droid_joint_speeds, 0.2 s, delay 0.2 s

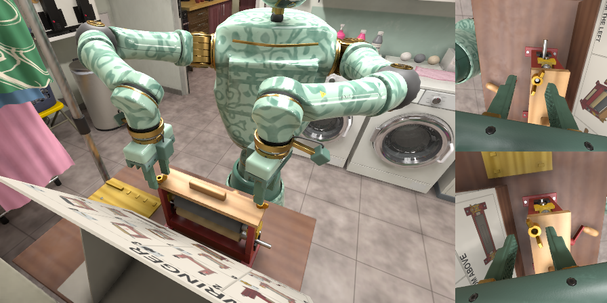R joints 118 48 -112 98 134 -100 1, 498 -263 215, 0 1 -100, -97 24 0, 40. L joints 103 3 -89 67 134 -116 -17, 526 -15 229, 0 0 -100, 87 -49 0, 40. Torso joints 338. Base. Camera 868 -63 619, -77 -8 -64, -11 99 1

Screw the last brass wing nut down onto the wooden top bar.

[-0.09, -0.06, 0.05, -0.35, 0.03, -0.08, -0.23, 0.63, -0.17, -0.04, 0.09, -0.06, -0.18, -0.01, -0.50, 0.63, 0.000, 0.000, 0.000, 0.00]
